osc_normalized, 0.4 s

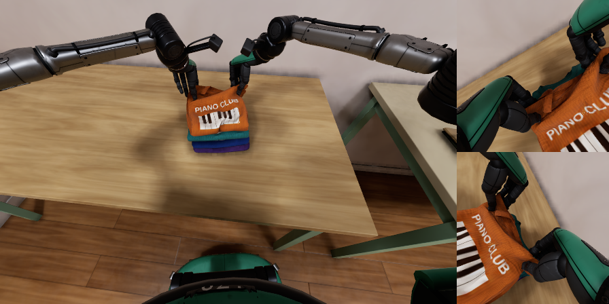R 655 -76 120, -6 7 -100, 77 63 0, 3, tips 22 37 125, 22 57 127, 2 51 126, -13 47 121, -28 49 109. L 638 68 120, -5 -7 -100, -100 -2 6, 4, tips 13 -33 125, 22 -52 126, 3 -52 128, -13 -49 123, -27 -49 109. Base. Camera 144 -6 461, 59 -5 -81, -7 -100 1

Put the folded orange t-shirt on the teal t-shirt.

[0.020, 0.003, -0.023, -0.045, 0.058, 0.010, 1.00, 0.000, 0.000, 0.000, 0.000, 0.000, 0.000, 0.000, 0.000, 0.000, 0.000, 0.000, 0.000, 0.000, 0.000, 0.000, 0.027, 0.003, -0.034, 0.000, 0.034, -0.002, 1.00, 0.000, 0.000, 0.000, 0.000, 0.000, 0.000, 0.000, 0.000, 0.000, 0.000, 0.000, 0.000, 0.000, 0.000, 0.000, 0.000, 0.000, 0.000]
